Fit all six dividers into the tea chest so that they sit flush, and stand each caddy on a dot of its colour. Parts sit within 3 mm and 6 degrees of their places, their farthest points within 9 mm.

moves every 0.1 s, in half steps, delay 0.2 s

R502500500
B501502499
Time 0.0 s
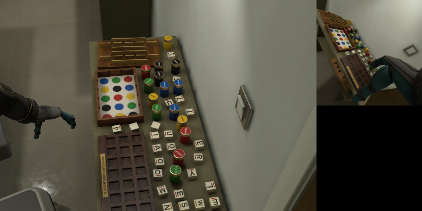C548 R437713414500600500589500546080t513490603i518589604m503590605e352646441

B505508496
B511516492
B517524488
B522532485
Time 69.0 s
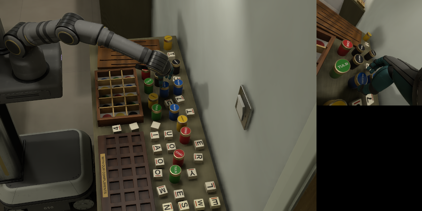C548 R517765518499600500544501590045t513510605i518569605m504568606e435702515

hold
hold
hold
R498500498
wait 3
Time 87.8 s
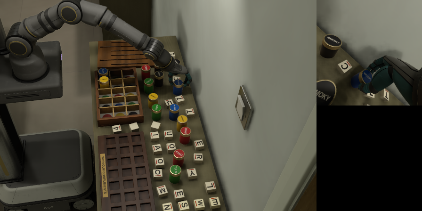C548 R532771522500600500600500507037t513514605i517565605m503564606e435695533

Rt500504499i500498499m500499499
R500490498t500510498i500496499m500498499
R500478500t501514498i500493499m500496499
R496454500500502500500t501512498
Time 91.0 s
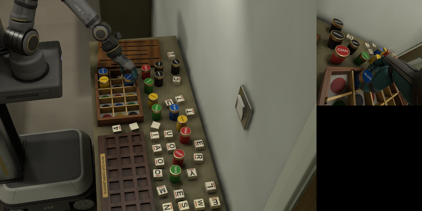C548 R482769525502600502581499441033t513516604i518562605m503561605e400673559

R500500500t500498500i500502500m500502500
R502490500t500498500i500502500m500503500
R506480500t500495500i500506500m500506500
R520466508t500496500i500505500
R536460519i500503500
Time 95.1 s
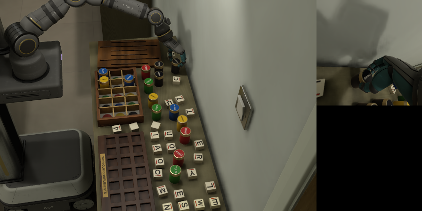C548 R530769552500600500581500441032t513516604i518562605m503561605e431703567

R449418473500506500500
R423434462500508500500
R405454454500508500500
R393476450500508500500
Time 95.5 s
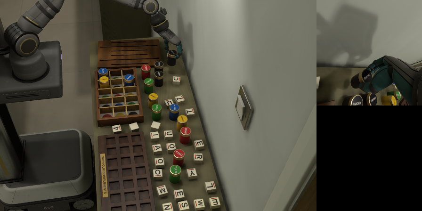C548 R524755549500600500580500439032t513516604i518562606m504561605e426694566

R391490447500508502500
R391500449500508502500e418450488
R391502449498508502500
R391502449498508502500
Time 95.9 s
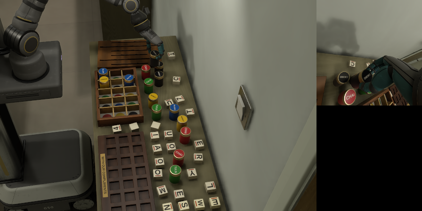C548 R505750540501600500577500436032t513516604i518562606m504560605e410680565

R393500448500508502500
R397504450500508502500
R403508454500508502500
R419514462500508502500
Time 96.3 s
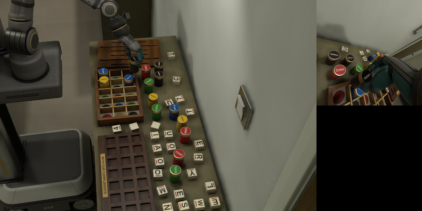C548 R485750531501600500573500432032t513516604i518562606m504560605e395672560

R439518471500508500500
R464524481
R482528490
R494524496498502502500
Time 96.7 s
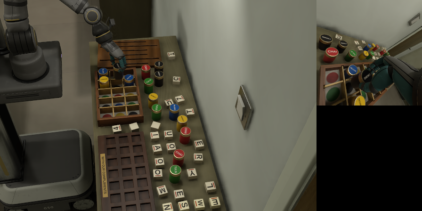C548 R470754524501600501570500429032t513516604i518562606m504560605e383670559

R500516498
hold
hold
hold
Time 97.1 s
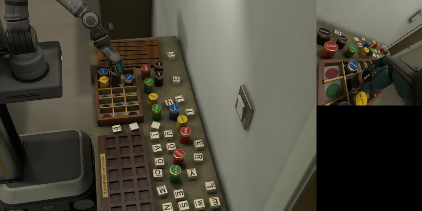C548 R469758523500600500569500428032t513516604i518562606m504560605e385671560

hold
hold
R502500500
hold
hold
Rt502513498i499492498m500496499
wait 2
R502518498502500498500
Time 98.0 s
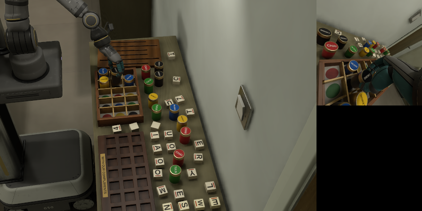C548 R470758523500600500569500428032t513516604i518562606m504560605e385671560

R500534498502500496500
R500546498502500496500
R500546500502500496500
R500540500
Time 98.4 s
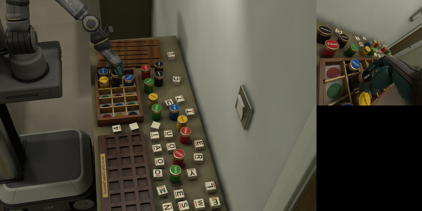C548 R470763523502600501569499428032t514516605i518562605m503560605e388672562

R500532500t501509498i500493499m500497499
R500520498t500503500i500498500m500499500
Rt500499500i500501500m500501500
R502502498t500499500i500501500m500502500
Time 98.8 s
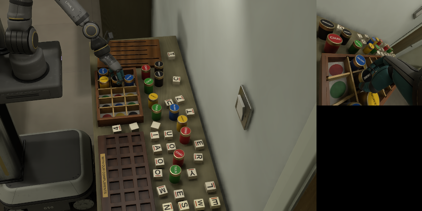C548 R469769523503600501569499428032t514516604i518562606m503560605e391673563

Rt500499500i500502500m500502500
R502492500t500498500i500502500m500503500
R504480504500498500500t500495500i500505500m500507500
R514464518500496500500m500506500
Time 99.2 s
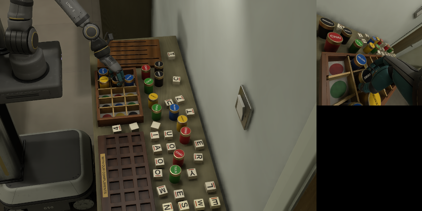C548 R470769523503600501569499428037t514514605i518564606m503563606e392673563

R527456537500494500500t499497500
R547462565500492500500
R562476587500492502500
R572488602500490502500
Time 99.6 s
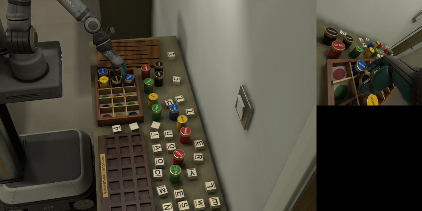C548 R473763528503600501571499430046t513510605i518568606m503569606e389672563

R576496606500490502500
R574498606500490500500
R574500608500490500500
R574500608500490500500
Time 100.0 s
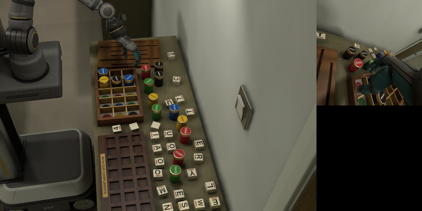C548 R485761547502600501575499434046t513510605i518568606m503569606e394675568

R574500608502490500500
R574500606502490500500
R574500606500488500500
R576498606500488500500
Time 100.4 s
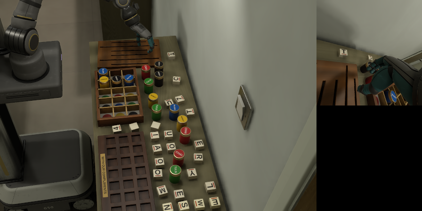C548 R499761567501600500579499439046t513510605i518568606m503569606e402683575

R574498604500490500500
R566500592502490500500
R556502579502490500500
R541504557502492500500
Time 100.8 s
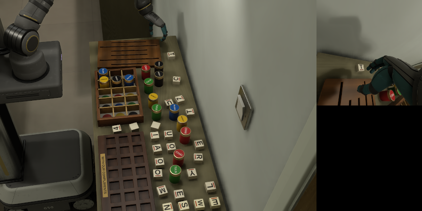C548 R512761587500600500583500444046t513510605i518568606m503569606e413694580

R527506537500494498500
R514504516
hold
hold
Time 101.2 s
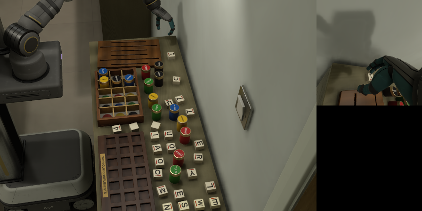C548 R519762597500600500586500448046t513510605i518568606m503569606e422705581

hold
hold
hold
R498498498
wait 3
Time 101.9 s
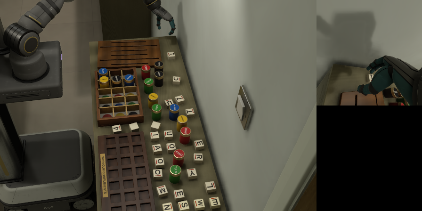C548 R519762597501600500586500448046t513510605i518568606m503569606e422705581

B500499500
B498493500
B495483500
B491470500
